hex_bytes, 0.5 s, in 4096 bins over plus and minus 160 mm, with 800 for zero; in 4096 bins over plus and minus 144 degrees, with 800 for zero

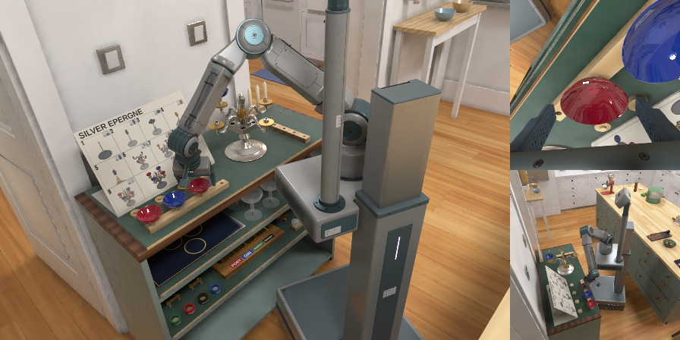R -240 752 1072, 0 91 40, -100 0 1, 94. Base. Camera 839, -4 55 83, 100 7 0

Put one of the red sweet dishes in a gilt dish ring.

82180A849800800800833800800800
